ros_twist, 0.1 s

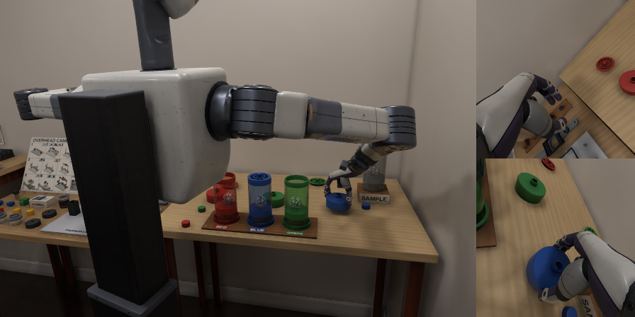R 616 -283 872, 0 0 -100, 46 89 0, 81, tips 15 -1 125, 24 94 125, 6 95 125, -10 41 60, -21 40 54. L 467 390 1093, 1 0 -100, -100 0 -1, 32, tips 15 -24 124, 24 -70 125, 6 -70 125, -10 -40 66, -22 -39 60. Base. Camera -520 -517 1391, 83 47 -30, 48 -87 -5

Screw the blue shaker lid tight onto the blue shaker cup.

right_twist: {linear: {x: -0.076, y: 0.075, z: 0.213}, angular: {x: 0.01, y: -0.01, z: 1.13}}
right_gripper: {position: 0.066}
right_thumb: {thumb_x: 0.000, thumb_y: 0.000, thumb_z: 0.000}
right_index: {index_x: 0.000, index_y: 0.000, index_z: 0.000}
right_middle: {middle_x: 0.000, middle_y: 0.000, middle_z: 0.000}
right_ring: {ring_x: 0.000, ring_y: 0.009, ring_z: -0.017}
right_little: {little_x: -0.003, little_y: 0.009, little_z: -0.012}
left_twist: {linear: {x: 0.000, y: 0.000, z: 0.000}, angular: {x: 0.00, y: 0.00, z: 0.00}}
left_gripper: {position: 0.031}
left_thumb: {thumb_x: 0.000, thumb_y: 0.000, thumb_z: 0.000}
left_index: {index_x: 0.000, index_y: 0.000, index_z: 0.000}
left_middle: {middle_x: 0.000, middle_y: 0.000, middle_z: 0.000}
left_ring: {ring_x: 0.000, ring_y: 0.000, ring_z: 0.000}
left_little: {little_x: 0.000, little_y: 0.000, little_z: 0.000}
cmd_vel: {linear: {x: 0.000, y: 0.000}, angular: {z: 0.00}}
